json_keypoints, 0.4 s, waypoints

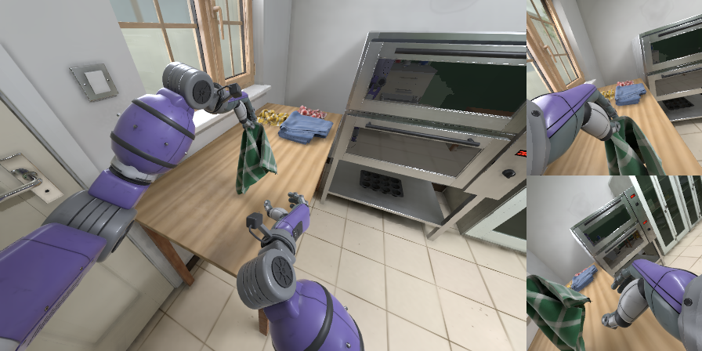R 487 -44 966, 88 29 -37, 32 -95 0, 51, tips 15 14 125, 21 80 125, 4 80 125, -13 81 122. L 671 35 1093, 22 -39 -90, -94 15 -29, 0, tips 16 -45 121, 20 -58 125, 4 -58 125, -13 -53 122. Base. Head 0 40. Camera 174 0 1315, 77 0 -64, 0 -100 0
{"right": {"points": [381.6, -79.5, 1010.8, 475.9, -10.5, 965.7, 498.5, -78.4, 966.0], "thumb": [14.6, 13.7, 124.5], "index": [21.2, 79.8, 125.4], "middle": [3.9, 80.5, 125.5], "ring": [-12.6, 80.6, 121.7]}, "left": {"points": [644.7, 81.2, 1200.2, 661.2, 36.1, 1089.8, 680.0, 33.1, 1095.7], "thumb": [16.2, -44.7, 121.3], "index": [20.0, -58.4, 125.1], "middle": [3.8, -58.2, 124.6], "ring": [-12.9, -53.3, 121.8]}, "base": [0.0, 0.0, 0.000], "head": [0.002, 0.698]}

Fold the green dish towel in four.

{"right": {"points": [381.5, -79.5, 1010.8, 475.8, -10.5, 965.7, 498.5, -78.6, 966.0], "thumb": [14.7, 14.2, 124.5], "index": [21.1, 79.2, 125.4], "middle": [4.0, 80.6, 125.5], "ring": [-12.6, 80.4, 121.7]}, "left": {"points": [636.2, 98.3, 1188.9, 660.1, 35.3, 1089.1, 677.9, 31.8, 1097.5], "thumb": [18.6, -64.0, 111.7], "index": [20.1, -42.0, 118.5], "middle": [4.3, -50.7, 121.0], "ring": [-12.9, -53.7, 121.8]}, "base": [-0.1, -0.1, 0.000], "head": [0.002, 0.697]}
